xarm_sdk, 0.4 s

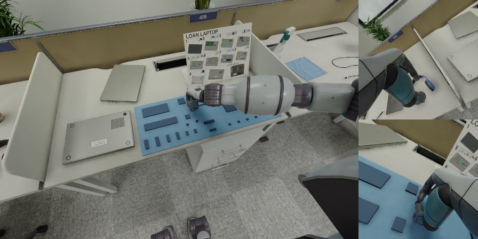R 646 -222 778, 6 13 -99, 100 -4 5, 0, tips 24 44 133, 27 72 136, 9 55 79. L 460 600 1066, 0 1 -100, -100 -1 0, 20, tips 21 -30 153, 22 -86 154, 9 -54 93. Base. Head -17 58. Camera 178 -20 1436, 51 -15 -85, -29 -96 0
right.set_servo_cartesian([646.4, -221.9, 777.8, 177.0, -7.4, 88.3])
right.set_gripper_position(0)
right.move_thumb(24.4, 43.6, 133.1)
right.move_index(26.8, 72.0, 135.8)
right.move_middle(8.5, 55.2, 79.0)
left.set_servo_cartesian([459.9, 600.1, 1065.8, -179.8, 0.3, -89.7])
left.set_gripper_position(141)
left.move_thumb(21.4, -30.1, 153.1)
left.move_index(22.4, -86.3, 154.4)
left.move_middle(8.6, -54.3, 93.0)
base.move(0.0, 0.0, 0.0)
head.move(-16.6, 57.8)

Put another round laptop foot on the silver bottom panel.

right.set_servo_cartesian([615.8, -137.0, 791.6, 177.1, -7.3, 88.4])
right.set_gripper_position(1)
right.move_thumb(25.1, 47.7, 131.1)
right.move_index(27.3, 68.1, 134.0)
right.move_middle(8.5, 55.2, 78.9)
left.set_servo_cartesian([460.0, 600.7, 1065.0, -179.8, 0.3, -89.7])
left.set_gripper_position(139)
left.move_thumb(21.8, -30.2, 152.8)
left.move_index(22.2, -86.5, 154.4)
left.move_middle(8.5, -54.4, 93.4)
